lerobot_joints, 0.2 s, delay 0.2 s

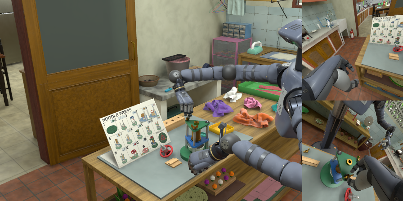R joints 79 31 -78 58 115 -100 -103, 566 -192 239, 0 1 -100, -67 75 1, 8, tips 15 30 124, 15 64 125, 7 43 74, -10 40 66, -22 39 60. L joints -18 73 10 130 58 -53 58, 442 302 233, 7 -42 -91, -98 -17 0, 15, tips 15 -26 124, 15 -68 125, 7 -43 74, -10 -40 66, -22 -39 59. Torso joints 786. Base. Camera 317 1412 978, 25 -89 -37, -97 -26 -3
{"right_j1.pos": 79.0, "right_j2.pos": 31.5, "right_j3.pos": -77.8, "right_j4.pos": 58.2, "right_j5.pos": 115.3, "right_j6.pos": -99.6, "right_j7.pos": -103.0, "right_grip.pos": 9, "right_thumb_x.pos": 14.9, "right_thumb_y.pos": 30.3, "right_thumb_z.pos": 124.3, "right_index_x.pos": 15.3, "right_index_y.pos": 63.7, "right_index_z.pos": 125.4, "right_middle_x.pos": 6.7, "right_middle_y.pos": 43.4, "right_middle_z.pos": 73.7, "right_ring_x.pos": -9.6, "right_ring_y.pos": 39.7, "right_ring_z.pos": 65.8, "right_little_x.pos": -21.7, "right_little_y.pos": 38.7, "right_little_z.pos": 59.5, "left_j1.pos": -18.3, "left_j2.pos": 72.6, "left_j3.pos": 10.2, "left_j4.pos": 130.4, "left_j5.pos": 57.8, "left_j6.pos": -52.5, "left_j7.pos": 58.2, "left_grip.pos": 16, "left_thumb_x.pos": 15.0, "left_thumb_y.pos": -25.6, "left_thumb_z.pos": 124.1, "left_index_x.pos": 15.2, "left_index_y.pos": -68.0, "left_index_z.pos": 125.5, "left_middle_x.pos": 6.7, "left_middle_y.pos": -43.5, "left_middle_z.pos": 73.7, "left_ring_x.pos": -9.6, "left_ring_y.pos": -39.9, "left_ring_z.pos": 66.1, "left_little_x.pos": -21.6, "left_little_y.pos": -39.1, "left_little_z.pos": 59.2, "t1.pos": 785.7, "forward.pos": 0.0, "left.pos": 0.0, "turn_left.pos": 0.0}

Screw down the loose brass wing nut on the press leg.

{"right_j1.pos": 75.5, "right_j2.pos": 43.2, "right_j3.pos": -77.5, "right_j4.pos": 75.2, "right_j5.pos": 113.5, "right_j6.pos": -76.0, "right_j7.pos": -71.0, "right_grip.pos": 8, "right_thumb_x.pos": 14.8, "right_thumb_y.pos": 30.2, "right_thumb_z.pos": 124.2, "right_index_x.pos": 15.2, "right_index_y.pos": 63.9, "right_index_z.pos": 125.4, "right_middle_x.pos": 6.6, "right_middle_y.pos": 43.3, "right_middle_z.pos": 73.8, "right_ring_x.pos": -9.6, "right_ring_y.pos": 40.1, "right_ring_z.pos": 65.5, "right_little_x.pos": -21.5, "right_little_y.pos": 38.6, "right_little_z.pos": 59.5, "left_j1.pos": -18.6, "left_j2.pos": 72.5, "left_j3.pos": 10.3, "left_j4.pos": 130.3, "left_j5.pos": 57.9, "left_j6.pos": -52.3, "left_j7.pos": 57.9, "left_grip.pos": 16, "left_thumb_x.pos": 15.3, "left_thumb_y.pos": -26.0, "left_thumb_z.pos": 123.9, "left_index_x.pos": 15.3, "left_index_y.pos": -67.5, "left_index_z.pos": 125.3, "left_middle_x.pos": 6.6, "left_middle_y.pos": -43.5, "left_middle_z.pos": 73.9, "left_ring_x.pos": -9.7, "left_ring_y.pos": -39.9, "left_ring_z.pos": 66.1, "left_little_x.pos": -21.4, "left_little_y.pos": -39.1, "left_little_z.pos": 59.3, "t1.pos": 786.8, "forward.pos": -0.1, "left.pos": 0.1, "turn_left.pos": 0.0}
